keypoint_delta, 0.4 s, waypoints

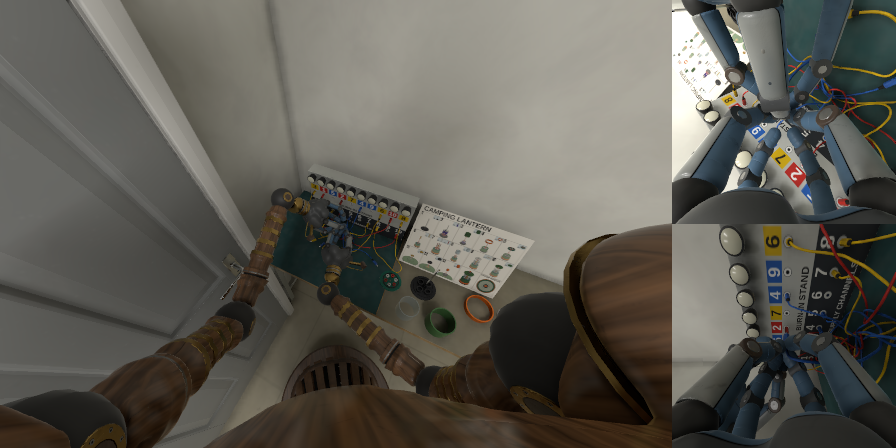R 31 813 542, 21 2 98, -69 71 14, 0, tips 0 -8 178, 16 -1 178, 0 7 178, -12 0 176. L 17 792 573, 74 66 12, -52 67 -52, 21, tips 0 21 179, 24 -1 180, -1 -20 179, -20 0 179. Base. Head -10 54. Camera 983, 0 81 58, 100 0 0

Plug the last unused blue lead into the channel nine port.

R503500499499499500499499500t500515490i478501487m500478485r517500489 L488464495471520511484517510t500500500i500502500m500500500r500500500 E500500
